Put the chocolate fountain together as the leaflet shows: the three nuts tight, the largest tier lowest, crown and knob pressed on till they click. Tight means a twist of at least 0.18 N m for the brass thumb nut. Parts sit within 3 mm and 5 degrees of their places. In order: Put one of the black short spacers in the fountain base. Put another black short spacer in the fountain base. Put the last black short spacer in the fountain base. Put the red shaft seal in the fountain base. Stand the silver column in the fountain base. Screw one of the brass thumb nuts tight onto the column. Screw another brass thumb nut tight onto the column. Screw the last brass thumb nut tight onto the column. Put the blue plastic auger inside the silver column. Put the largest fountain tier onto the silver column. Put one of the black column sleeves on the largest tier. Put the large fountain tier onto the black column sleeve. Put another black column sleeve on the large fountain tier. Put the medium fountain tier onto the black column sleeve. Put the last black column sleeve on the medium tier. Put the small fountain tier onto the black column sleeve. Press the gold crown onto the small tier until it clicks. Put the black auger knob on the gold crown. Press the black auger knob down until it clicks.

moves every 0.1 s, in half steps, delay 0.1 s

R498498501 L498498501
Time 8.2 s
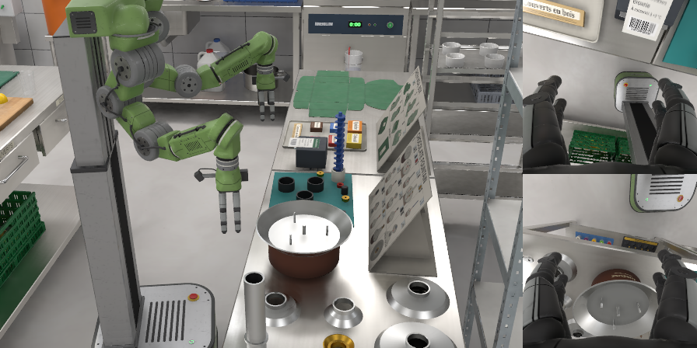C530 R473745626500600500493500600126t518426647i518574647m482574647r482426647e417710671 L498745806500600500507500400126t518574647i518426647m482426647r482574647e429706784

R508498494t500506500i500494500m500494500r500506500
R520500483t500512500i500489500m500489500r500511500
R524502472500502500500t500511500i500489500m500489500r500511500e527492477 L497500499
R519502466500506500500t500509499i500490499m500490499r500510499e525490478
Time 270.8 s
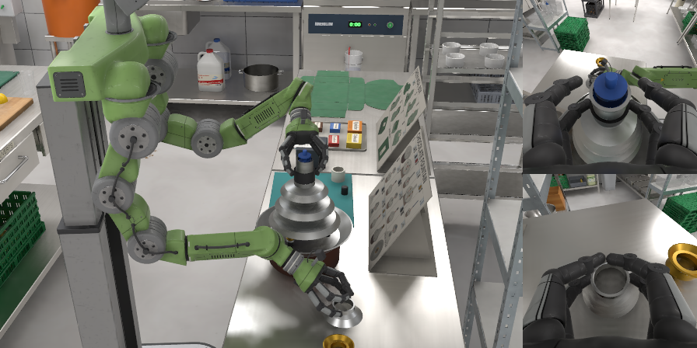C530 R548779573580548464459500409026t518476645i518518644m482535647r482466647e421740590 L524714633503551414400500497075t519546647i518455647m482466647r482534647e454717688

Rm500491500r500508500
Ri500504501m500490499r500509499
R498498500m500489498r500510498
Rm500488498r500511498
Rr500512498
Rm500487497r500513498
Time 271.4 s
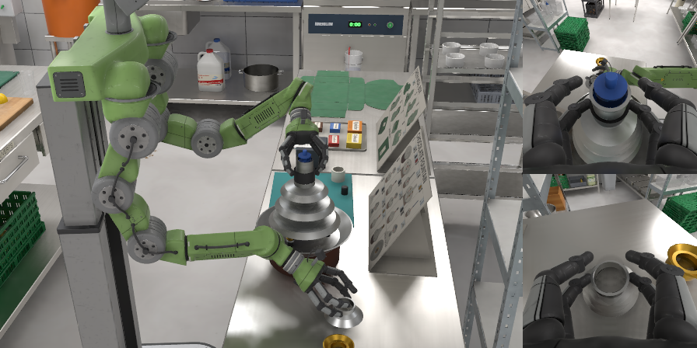C530 R548779573580548464459500409042t518471646i518529647m482534648r482466648e421740590 L524714633503551414400500497075t519546647i518455647m482466647r482534647e454717688

Rm500486497r500514497
Rm500485496r500515497
R500492500m500485496r500516497 Lm500511498r500489498
R498480500m500484496r500517496 L498498500m500502500r500498500
R498462502m500483496r500518496 L498496500t500501500i500499500m500499500r500501500
R497442506m500482496r500519496 Lt500502500i500498500m500499500r500501500
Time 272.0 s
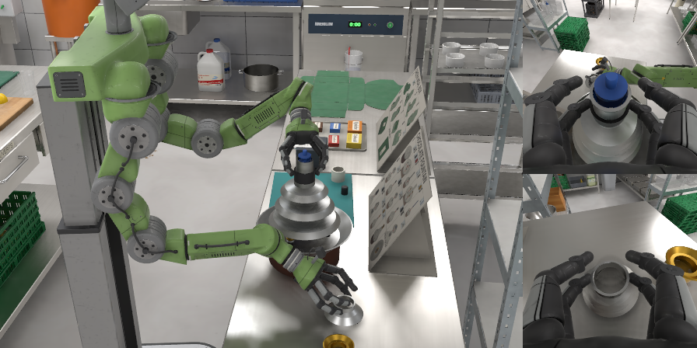C530 R548775573580548464459500409042t518471646i518529647m482534647r482466647e421740590 L525714633503551414400499497075t519546647i518455647m482465647r482535647e454716688

R495422512m500481496 Lt500503500i500497500m500498500r500502500
R490408521m500481495r500520495 L498496502t500503500i500496500m500498500r500502500
R487400529500502500500m500480495r500521495 L497494508t500504500i500496500m500492500r500508500
R485396533m500479495r500522494 L496486520t500502500i500498500m500488500r500511500
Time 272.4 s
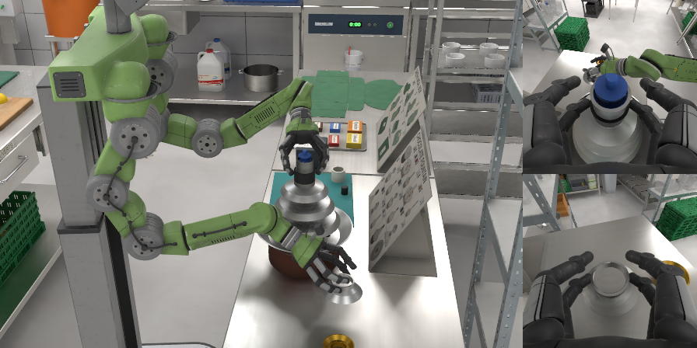C530 R546756577580548464459500409042t518471646i518529647m482534647r482466647e420737589 L525713634503552414400500497082t519549647i518451647m482462647r482538647e454716688

R484396537m500478495r500523494 L496478540t500499500i500501500
R484396539m500477494 L495476570m500495499
R484398541r500524494 L499484592502498500500t500498500r500502499
R484398543500502502500m500476494r500525493 L506506601504490500500
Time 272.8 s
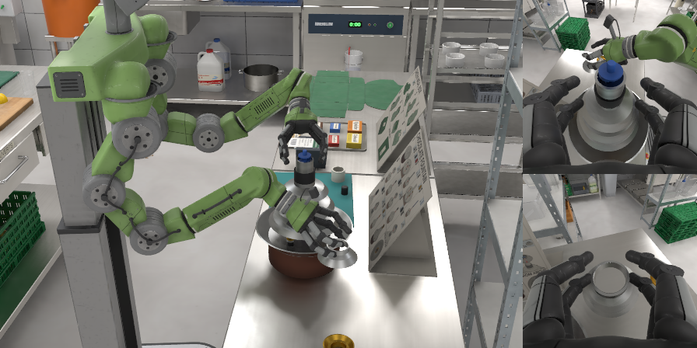C530 R543734586580548464459500409042t518471646i518529647m482534647r482466647e424732590 L525709648504552414400500496081t519549647i518451647m482453647r482547647e454712693

R482398542m500475493 L516530604506482501500e495508532
R482398542m500474493r500526493 L524550605506478501500
R482400544r500527492 L528560601508476501500
R481400546500502500500m500473492 L530568599510476501500
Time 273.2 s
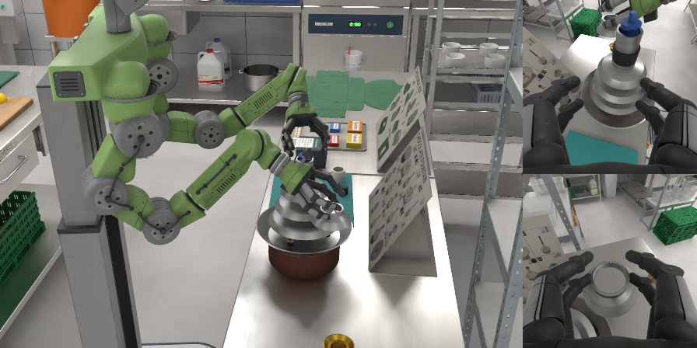C530 R539712595579549463458500409042t518471646i518529647m482534647r482467647e431726594 L530719671516555418402499480081t519548647i518452647m482452647r482548646e453715699

R481402546m500472492r500528492 L530570599510476501500
R479402548500502500500m500471492r500529491 L532570600508474501500
R479406554 L532570598508474503500
R476410558500502500500m500470491r500530491e541450550 L532572598508474503500
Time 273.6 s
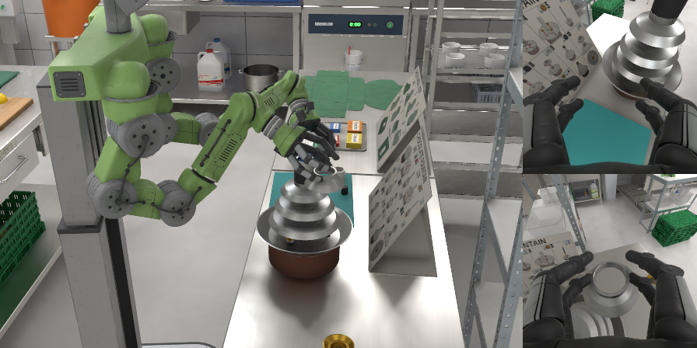C530 R535692606579549462457500410042t518471646i518529647m482534647r482467647e440716601 L538734692529560425407499463080t519548647i518452647m482452647r482548646e454719706

R474420564500504500500m500469490e544460559 L532572598510474503500e506514517
R473438572r500531490 L532570598510474503500
R472460576502502500500m500468490r500532490 L533568596508476503500
R470490577500504498500m500467489 L529564587508478503500
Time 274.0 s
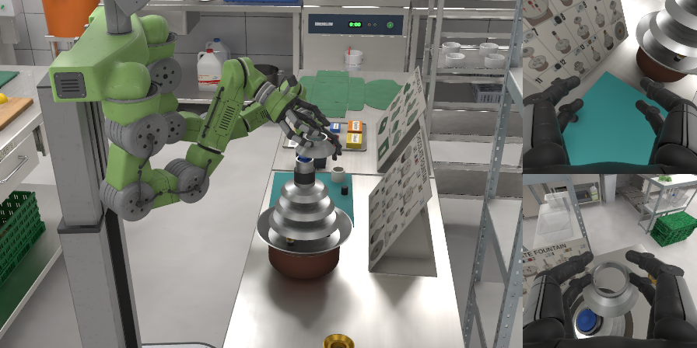C530 R530679622578549460455500411042t518471646i518529647m482534647r482467647e446707612 L546750714539564434415498448080t519548647i518452647m482452646r482548646e457721713

R471516571500504498500r500533489 L523552571508480501500
R479538550m500466489r500534489 L515536550506484501500
R487552527500502500500m500465488r500534488 L509520529506490501500
R493562509r500535488 L503508510
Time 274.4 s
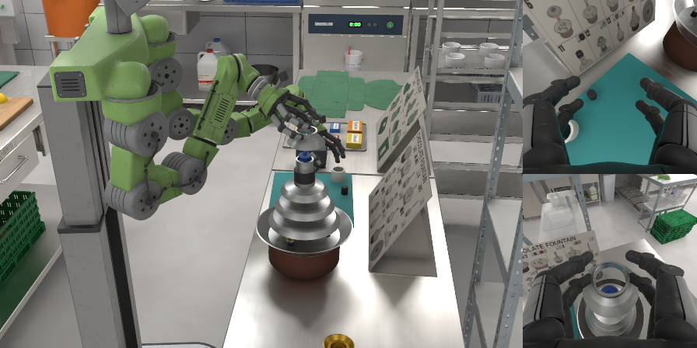C530 R526686634577548458453500412042t518471646i518529647m482533647r482467647e443709616 L550759726545566440421499439080t519548647i518452647m482452646r482548646e460721718

R496560498m500464488
R496546496m500463487r500536487
R498526498r500537487
R498510500m500462487
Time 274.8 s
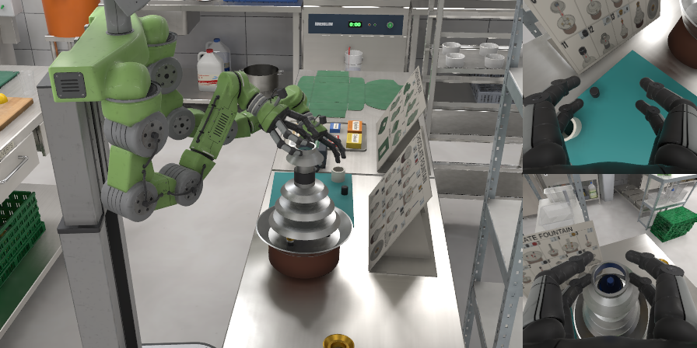C530 R525696634577548458452500412042t518471646i518529647m482533647r482467647e441714613 L551759727546567442421500438080t519548647i518452647m482452646r482548646e460721717

Rm500461486r500538486
hold
Rm500460485r500539485
hold
Rr500540485
R496498496 L500498496
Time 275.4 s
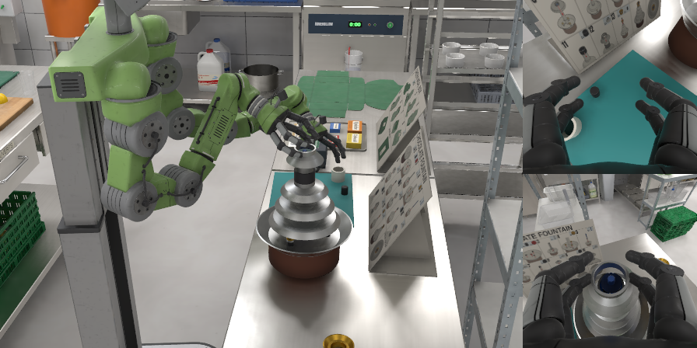C530 R525696635577548458452500412042t518471646i518529647m482533647r482467647e441714613 L551759727546567442421500438080t519548647i518452647m482452646r482548646e460721717

L501498494
Rm500460484
hold
hold
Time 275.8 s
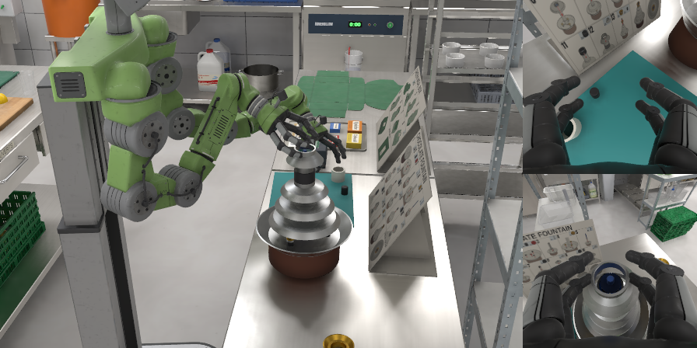C530 R525696634577548458452500412042t518471646i518529647m482533647r482467647e440714613 L551759726546567442421500438080t519548647i518452647m482452646r482548646e460721717

R496500496
R496502498
R498506498
R498506498
R496506498
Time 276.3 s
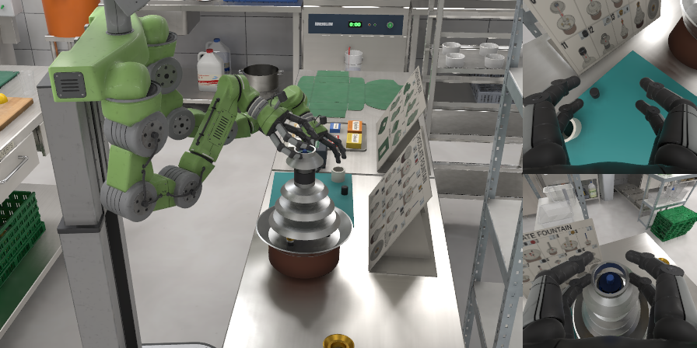C530 R525698634577548458452500412042t518471646i518529647m482533647r482467647e440715612 L551759726546567442421500438080t519548647i518452647m482452646r482548646e460721717

R496508498
R498508498
R498508498
R498508498
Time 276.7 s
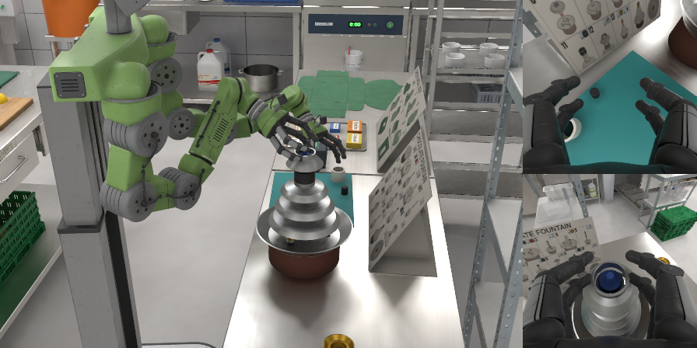C530 R525699634577548458452500412042t518471646i518529647m482533647r482467647e440716612 L551759726546567442421500438080t519548647i518452647m482452646r482548646e460721717

R496508498
R496508498
R498508498
R498508498
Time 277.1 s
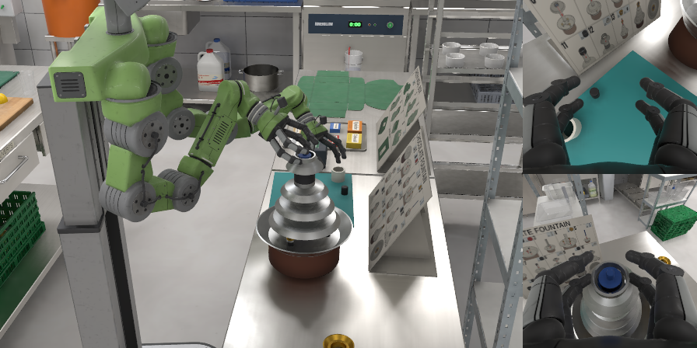C530 R525702634577548458452500412042t518471646i518529647m482533647r482467647e439717611 L551759726546567442421500438080t519548647i518452647m482452646r482548646e460721717

R498508498
R496506498
hold
R498500498
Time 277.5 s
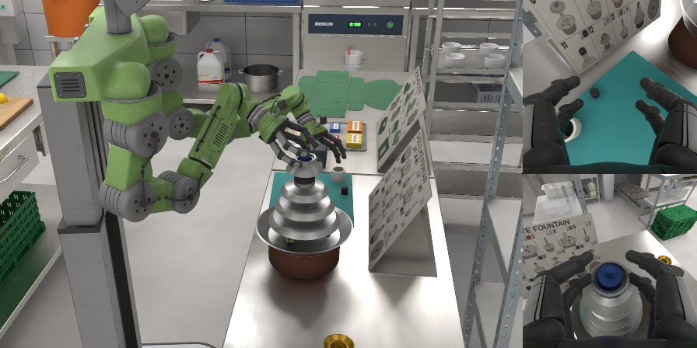C530 R525703634577548458453500412042t518471646i518529647m482533647r482467647e439718611 L551759726546567442421500438080t519548647i518452647m482452646r482548646e460721717

hold
hold
R496510498e495496491 Le500488500
R496520498e491502487
R496524496e493508489
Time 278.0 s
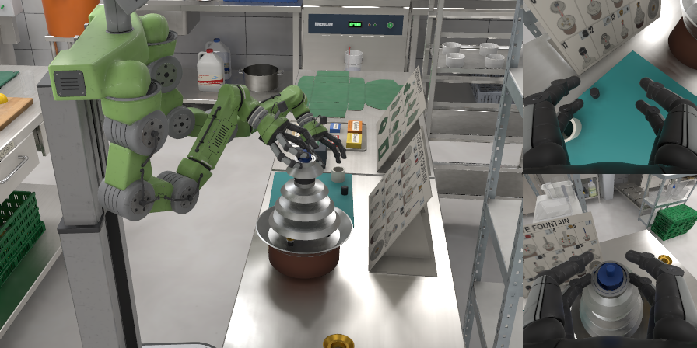C530 R525706634577548458452500412042t518471646i518529647m482533647r482467647e438718609 L551759726546567442421500438080t519548647i518452647m482452646r482548646e460719717

R498522498e496512496 L496498498
R498510498
hold
hold
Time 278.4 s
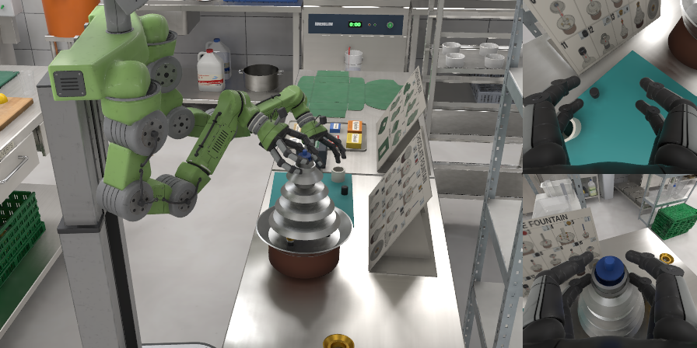C530 R525709634577548458452500412042t518471646i518529647m482533647r482467647e437719609 L551759726546567442421500438080t519548647i518452647m482452646r482548646e460720717

Rt500483500i500516500m500510500r500490500
Rm500519500r500481500
Ri500514500m500519500r500481500
R498500498t500496500m500516499r500484499
Rm500501499r500499499
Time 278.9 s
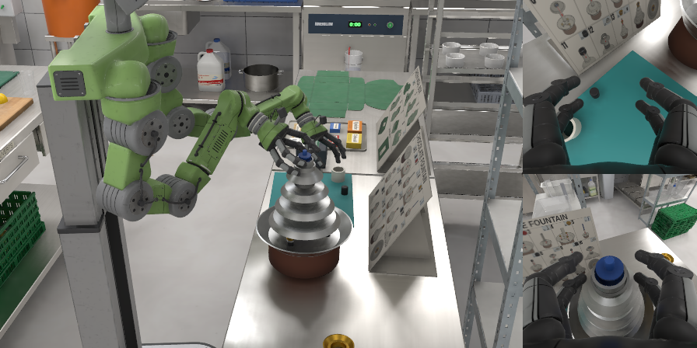C530 R525709634577548458452500412074t518454646i518545647m482550647r482450647e437719609 L551759726546567442421500438080t519548647i518452647m482452646r482548646e460720717

Rm500496500r500505500
Rm500494500
Rr500504500
hold
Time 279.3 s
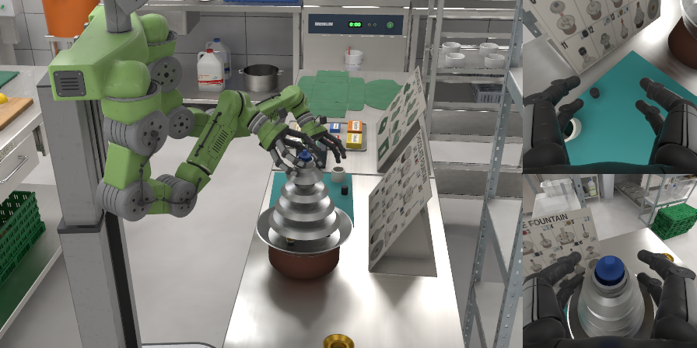C530 R525709634577548458452500412076t518454647i518546647m482547647r482453647e437719609 L551759726546567442421500438080t519548647i518452647m482452646r482548646e460720717

hold
Rm500499500
hold
R496496500t500496500i500504500m500503500r500496500
R483488504t500491500i500510500m500509500r500491500
R469478513r500491500
R449474523
